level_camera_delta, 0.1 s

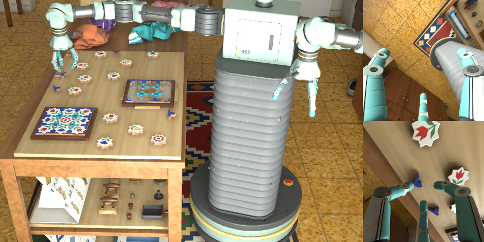R -505 946 1912, 0 100 0, 54 0 -84, 49, tips 0 -32 147, 28 16 146, -28 16 147. L 397 794 1369, 0 100 0, -96 0 27, 142, tips 0 82 147, 71 -41 147, -71 -41 147. Base. Camera 1018, 1 54 84, 100 -1 0

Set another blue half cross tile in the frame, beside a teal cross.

R483518511500499500495t500503500i498499500m502498500 L500500500500500500500 B500500500
